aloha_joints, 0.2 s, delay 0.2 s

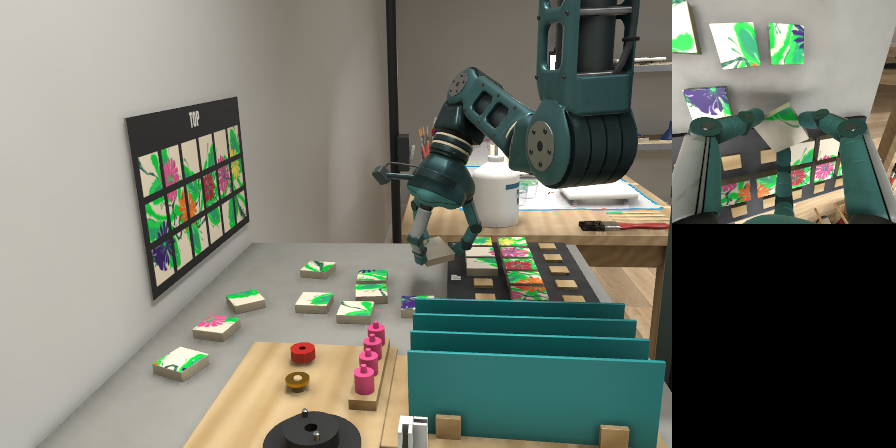R joints 68 -9 114 33 -113 56, 234 -230 74, 13 -27 -95, -48 -86 18, 49, tips 0 -36 152, 24 14 151, -30 18 152. Torso joints 838. Base. Camera 208 659 366, 19 -94 -27, -98 -19 -5
[1.189, -0.150, 1.996, 0.576, -1.974, 0.975, 0.33, 0.000, -0.036, 0.152, 0.024, 0.014, 0.151, -0.030, 0.018, 0.152, 0.838, 0.000, 0.000, 0.000]

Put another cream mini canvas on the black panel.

[1.096, -0.286, 2.149, 0.141, -1.975, 0.209, 0.23, 0.000, -0.023, 0.148, 0.015, 0.009, 0.147, -0.015, 0.007, 0.146, 0.838, 0.000, 0.000, 0.000]
